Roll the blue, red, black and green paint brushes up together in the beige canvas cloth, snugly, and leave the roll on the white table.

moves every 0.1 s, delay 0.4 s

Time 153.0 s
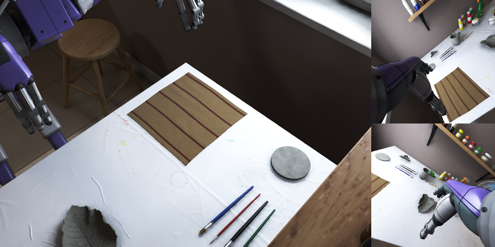C551 R429631371500600500563500423096t515488623i521606624m504606625r487607622e365603336 L497628437500600500437500577096t515512623i521394624m504394625r487393622e467630509

hold
B501498500
B504493500
B508487500
B512480500
B516474500
B519470499
B521467499
B521465500
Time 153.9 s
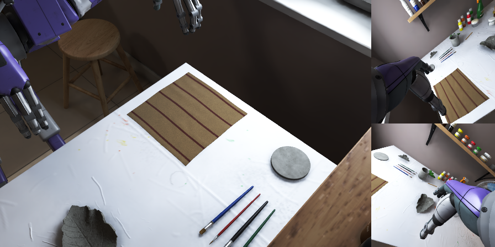C551 R428631368500600500563500423096t515488623i521606624m504606625r487607622e364603334 L495628434500600500437500577096t515512623i521394624m504394625r487393622e466630506

B521465500
B521466499
B520468499
B518470500
B515475500
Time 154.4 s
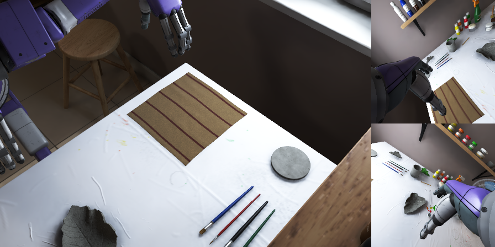C551 R421631348500600500563500423096t515488623i521606624m504606625r487607622e358603316 L489628414500600500437500577096t515512623i521394624m504394625r487393622e460630488

B512482500
B508488500
B503494500
hold
hold
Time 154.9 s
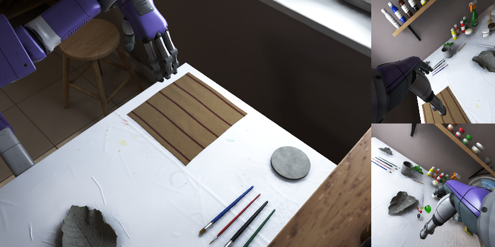C551 R415631331500600500563500422096t515488623i521606624m504606625r487607622e351603298 L483627397500600501437500577096t515512623i521394624m504394625r487393622e453630470

hold
hold
hold
hold
hold
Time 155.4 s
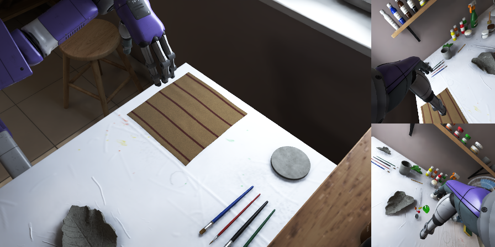C551 R414631329500600500563500422096t515488623i521606624m504606625r487607622e350603294 L482628395500600500437500577096t515512623i521394624m504394625r487393622e452630466

hold
Li499500500m500513500r500505501
Li496500500m500539491r500528499
Li495500500m501557468r501560478
Li495500500m502548453r502560452
Lm502524459r504536447
Lm501506478r502508469
Lr500501490
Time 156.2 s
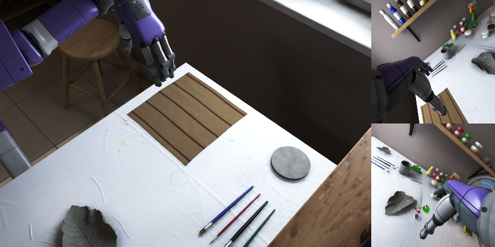C551 R414631329500600500563500422096t515488623i521606624m504606625r487607622e350603294 L482628395500600500437500577096t515512623i521394624m504401625r487396622e452630466

Lr500500496
Lm500500499
hold
L501501499t500496501i500509502
L504505496t500491502i500515502
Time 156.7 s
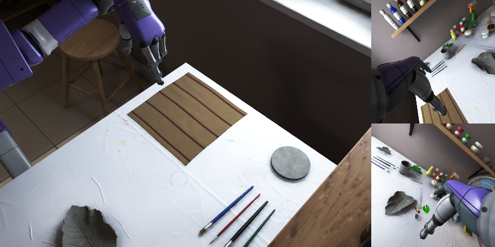C551 R414631329500600500563500422096t515488623i521606624m504606625r487607622e350603294 L482628395500600500437500577072t515512623i515395624m506456575r490460570e452630466

L508511492t500489501i500516497
L512517487t500488500i500512493
L516521484499499499500t500490496i500510486
L519526481t500490491i501511486
L520528479499499499500t500487483i501510489
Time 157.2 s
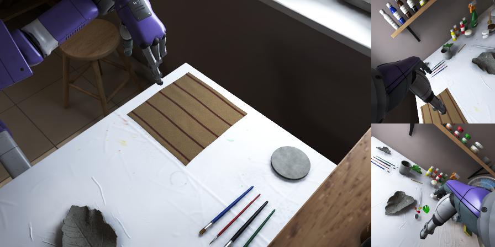C551 R414631329500600500563500422096t515488623i521606624m504606625r487607622e350603294 L482628394500600500437500577064t515508624i515403625m506456574r490460566e452630466

L521529478i501510495
L521528478499499499500t501489490i501509499
L521527478499498499500t501490496i501510500
L521527479t502490499i501505500
L521528478498499499500t501490500i500504500
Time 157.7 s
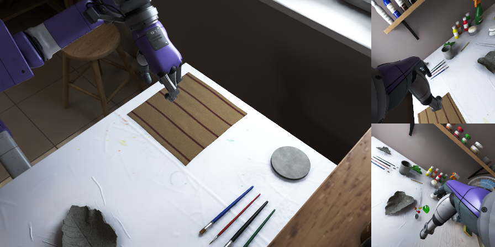C551 R414631329500600500563500422096t515488623i521606624m504606625r487607622e350603294 L491640385501600499436501577035t516490616i516424609m506456574r490460566e457635462

L521528478i500502500
L521527478498499499500t499504499i500503499r500500499
L521527478t499506500i500501500
L521528478499499499500t500499500
L520527479499499498500t501497500
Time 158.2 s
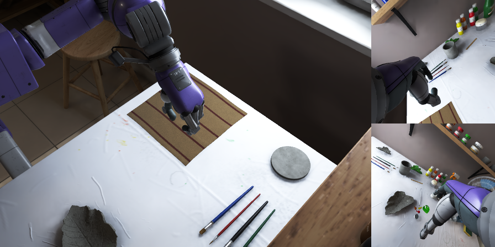C551 R414631329500600500563500422096t515488623i521606624m504606625r487607622e350603294 L502655374501600499435502576014t517474607i518434608m506456574r490460566e458629459

L517524482t501496500
L515520484498499499500t500500499i500501499
L514518486t500498499i501504498m500500499r500500499
L513518486t500498500i500501500m500500501r500500501
L511518487t500498500i500502500m500500499r500499500
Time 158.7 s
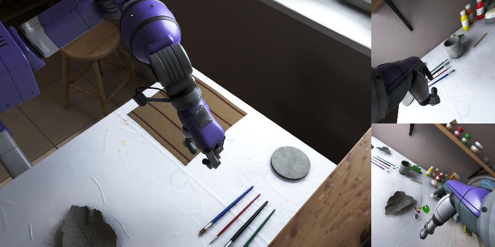C551 R414631329500600500563500422096t515488623i521606624m504606625r487607622e350603294 L513670363503600498434504575012t517473607i518436608m506456574r490460566e461620449

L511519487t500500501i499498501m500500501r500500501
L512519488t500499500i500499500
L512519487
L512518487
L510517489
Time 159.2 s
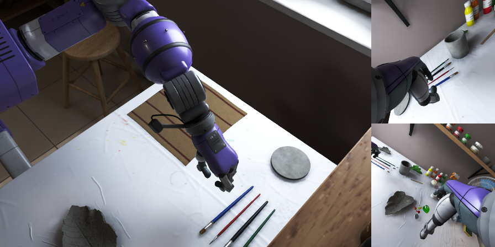C551 R414631329500600500563500422096t515488623i521606624m504606625r487607622e350603294 L520681355503600496433505574008t517470606i518438607m506457574r490460566e465619438

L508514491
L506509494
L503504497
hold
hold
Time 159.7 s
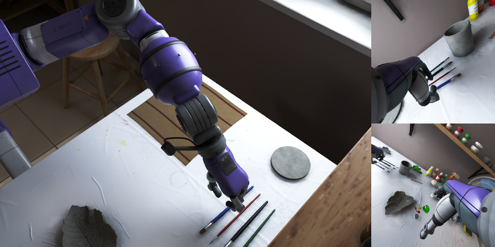C551 R414631329500600500563500422096t515488623i521606624m504606625r487607622e350603294 L526691348503600496433505574008t517469606i518437608m506457574r490460566e469621428

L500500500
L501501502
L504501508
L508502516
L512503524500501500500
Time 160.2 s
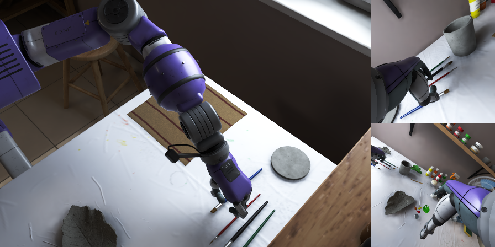C551 R414631329500600500563500422096t515488623i521606624m504606625r487607622e350603294 L527693347503600496433505574008t517469606i518437608m506457574r490460566e470622425

L513504527
L511503522
L507502514
L503501507
hold
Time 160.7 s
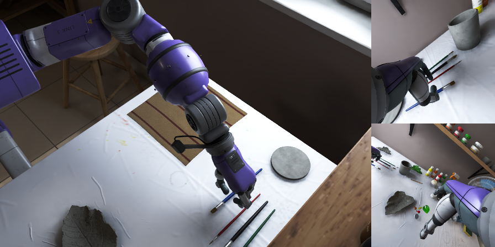C551 R414631329500600500563500422096t515488623i521606624m504606625r487607622e350603294 L531694355503600496434505575008t517469606i518437608m506457574r490460566e470625430

hold
L500500500
L500502500
L501509499501501500500
L501515498
L501515499
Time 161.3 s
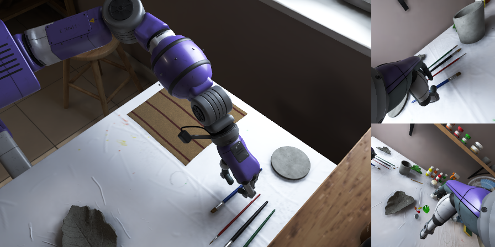C551 R414631329500600500563500422096t515488623i521606624m504606625r487607622e350603294 L534695360503600496434505575008t517469606i518437608m506457574r490460566e469628434

L499512500
L497509503
L496507504
L495505506
L495505507
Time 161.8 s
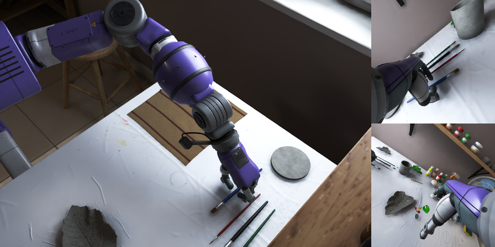C551 R414631329500600500563500422096t515488623i521606624m504606625r487607622e350603294 L534700359503600497434505575008t517469606i518437608m506457574r490460566e470629432

L496505505t501503502
hold
Lt500504503
Lt500505503i499499501
hold
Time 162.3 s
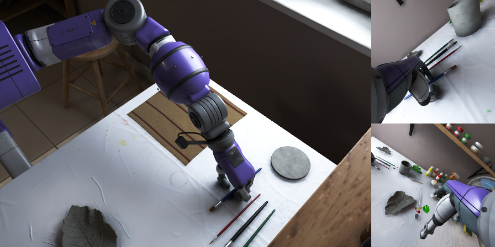C551 R414631329500600500563500422096t515488623i521606624m504606625r487607622e350603294 L532702361504600496434505575006t517467605i518437607m506457574r490460566e470630435

L500503502t501506503
L500502502
L500502502
hold
Lt500504503i500501500
hold
Lt500499501i501504500
Lt500497500i501505500
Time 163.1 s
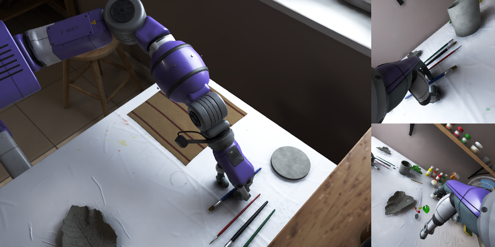C551 R414631329500600500563500422096t515488623i521606624m504606625r487607622e350603294 L532702362503600496434505575009t518470606i518436608m506456574r490460566e470630435

Lt500496500i501505500
Li500505500
Lt499497500i500505500
Li500505500
Lt500498500i501505500
Lt500497500i501505500
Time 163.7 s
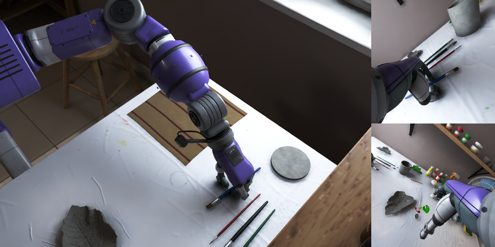C551 R414631329500600500563500422096t515488623i521606624m504606625r487607622e350603294 L532702362503600497434505575003t518467606i519441608m506456574r490460566e469630436

Lt500500499i500501499
Lt500498498i500502498m500500497r500500497
hold
Lt501496499i501504499m500500497r500500497
Lm500500497r500500497
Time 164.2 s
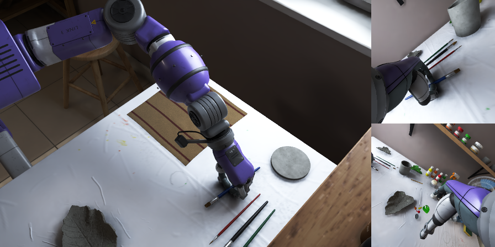C551 R414631329500600500563500422096t515488623i521606624m504606625r487607622e350603294 L532702362503600496434505575000t517465607i519447608m506457574r490460566e469630436

hold
Lm500500497r500500497
L499501501
L499497501m500500497r500499497
L500493501
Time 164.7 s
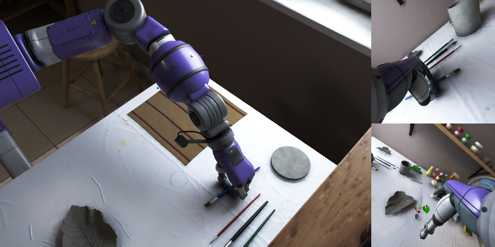C551 R414631329500600500563500422096t515488623i521606624m504606625r487607622e350603294 L532702362503600496434505575000t518464606i519447608m506456570r490460562e469630436

L500490501t500496499i500504498m500500497
L498488503m500499498r500499499
L494482510
L490478519
L485479530500499500500
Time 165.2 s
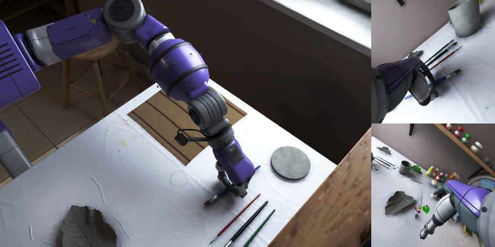C551 R414631329500600500563500422096t515488623i521606624m504606625r487607622e350603294 L532700362503600497434505575000t518464606i520447608m506456566r490459558e469630436

L480484538500498500500
L478493537
L478499535500498501500e480584526
L478502539501497501500e476574516
L477501546e472558514
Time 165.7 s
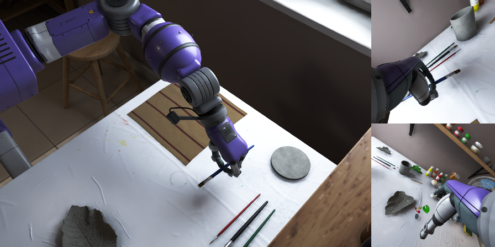C551 R414631329500600500563500422096t515488623i521606624m504606625r487607622e350603294 L527690372504600496434505575000t517464606i519447609m506455565r490458557e465632448

L476501548501497500500e470546513
L475501549501496501500
L475501549501497501500
L476501546501498501500
L478503542501498501500
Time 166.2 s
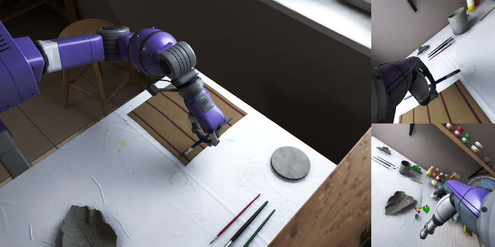C551 R414631329500600500563500422096t515488623i521606624m504606625r487607622e350604294 L516689390504600496431506572000t517464606i519447609m506455565r490458557e453670462

L482505535501498501500
L485507529
L487510526
L488510522
L491509517501500500500
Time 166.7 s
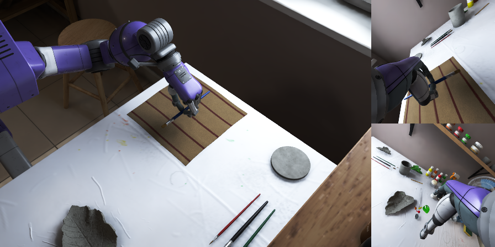C551 R414631329500600500563500422096t515488623i521606624m504606625r487607622e350604294 L502690416505600496427506568000t517464606i519447609m506455565r490458557e436686468

L495506510
L498502504
hold
L500500500
hold
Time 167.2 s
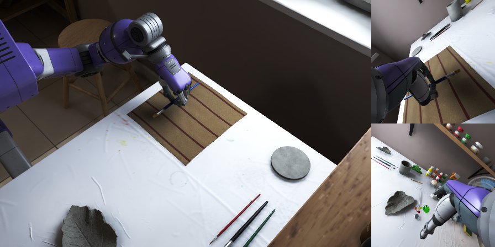C551 R414631329500600500563500422096t515488623i521606624m504606625r487607622e350604294 L496694427504600497426505568000t517464606i519447609m506455565r490458557e426692470

L500505500
L499512500
L499515500
L499514501
L499510501i501505497
hold
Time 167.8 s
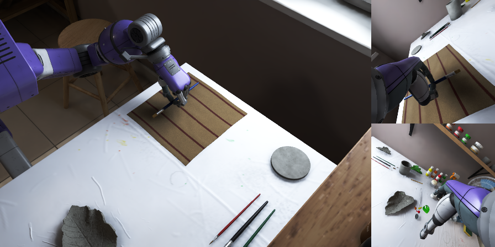C551 R414631329500600500563500422096t515488623i521606624m504606625r487607622e350604294 L496696428504600497426505568000t517464606i519447609m506455565r490458557e425693470

L500501500
hold
hold
Lt501497499i501503498m500500501r500500501
Lt500501500i500497499m500499503r500501504
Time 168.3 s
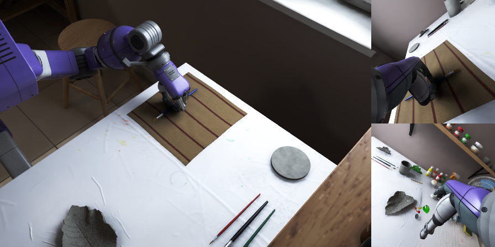C551 R414631329500600500563500422096t515488623i521606624m504606625r487607622e350604294 L496701428504600497427505568000t517464606i519447608m506455565r490458557e421696470

Lt500505500i499491499m500501507r500501505
Lt500506501i499490500m500501504r500501506
Li499492500m500500503r500501505
Lt500502500i499497500m500500502
Lt500501500m500500504
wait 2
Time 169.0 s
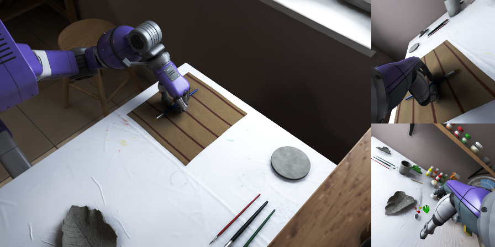C551 R414631329500600500563500422096t515488623i521606624m504606625r487607622e350604294 L496701428504600497427505568005t517468606i518440608m506456570r490459562e421696470

hold
L500495500
L500488499
L502483495
L505481488
L510480477
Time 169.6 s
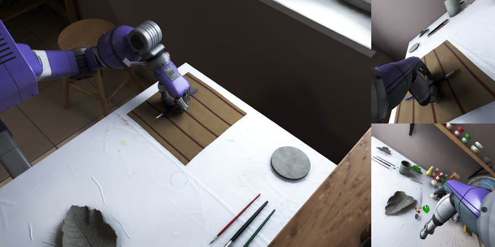C551 R414631329500600500563500422096t515488623i521606624m504606625r487607622e350604294 L496701428504600497427505568008t517469606i518436608m506456574r490460566e421696470

L514480465500501500500
L517486456
L518493450500501500500
L519499447499501500500
L519500446499502500500
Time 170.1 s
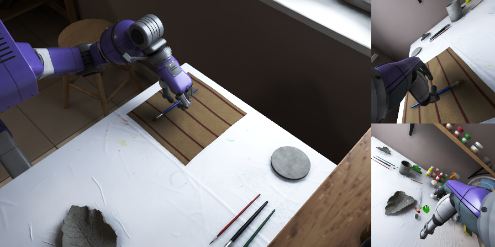C551 R414631329500600500563500422096t515488623i521606624m504606625r487607622e350604294 L498693423504600497427505568008t517470607i518436608m506456574r490460566e429691470

L518499447
L518499447499501499500
L517500451499501499500
L515500455499501499500
L515499460499501499500
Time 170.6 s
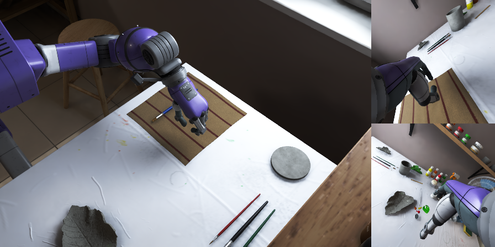C551 R414631329500600500563500422096t515488623i521606624m504606625r487607622e350604294 L506689400503600497428504569008t517470607i518436608m506456574r490460566e447677465

L517498459e517410466
L518499453499501500500e517430447
L517503448499502500500
L518503449
L518506458
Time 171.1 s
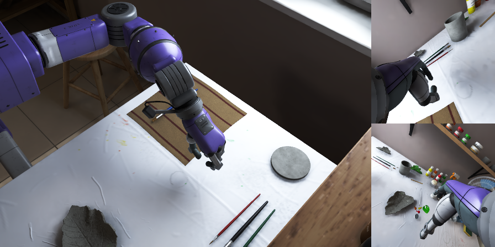C551 R414631329500600500563500422096t515488623i521606624m504606625r487607622e350604294 L516689372504600498430504571008t517470607i518436608m506456574r490460566e461644457

L518510466
L516512477499501500500
L513512483
L508507491
L503502497499500499500
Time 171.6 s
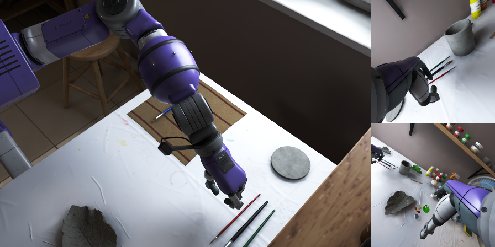C551 R414631329500600500563500422096t515488623i521606624m504606625r487607622e350603294 L525689348504600498431504572008t517470607i518436608m506456574r490460566e469621428

hold
hold
hold
hold
L499507502
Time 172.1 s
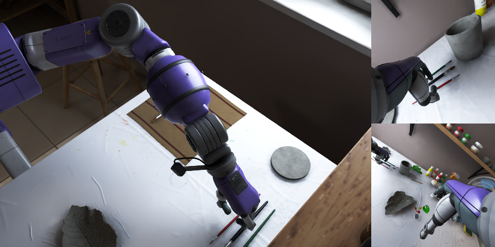C551 R414631329500600500563500422096t515488623i521606624m504606625r487607622e350603294 L531694341504600497431505573008t517470607i518436608m506456574r490460566e471624418

L499514503
L499516502
L499514501
L497511502
L496508504
L495505506
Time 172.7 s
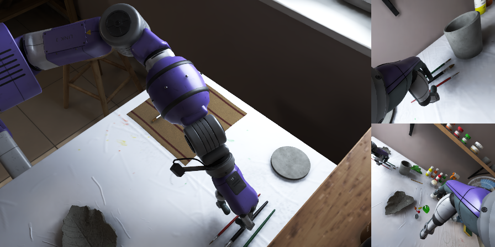C551 R414631329500600500563500422096t515488623i521606624m504606625r487607622e350603294 L530696341504600497431505572008t517470607i518436608m506456574r490460566e471625418

L494506507
L496505505
L498503502
hold
Lt500502501
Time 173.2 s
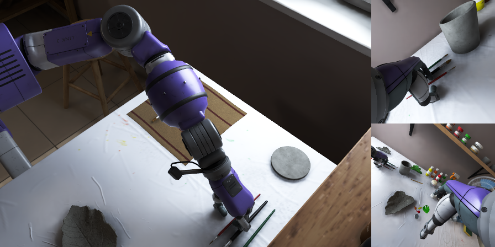C551 R414631329500600500563500422096t515488623i521606624m504606625r487607622e350603294 L529701343504600496431506572008t517470607i518436607m506456574r490460566e471626419

Lt500499501i500503500
Lt500497501i500505500
hold
Li501505500
Lt500498500i500505500
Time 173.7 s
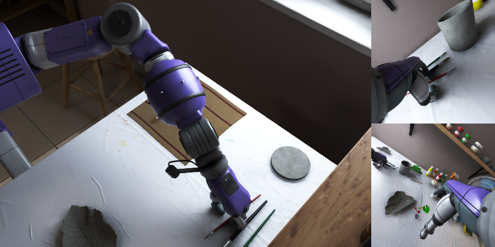C551 R414631329500600500563500422096t515488623i521606624m504606625r487607622e350603294 L528702344504600496431505572007t517468605i518436608m506456574r490460566e471626421

hold
Lt500498500i500505500
Lt500498501i500504500
Lt500498501i500504500
Lt500502500i500500501
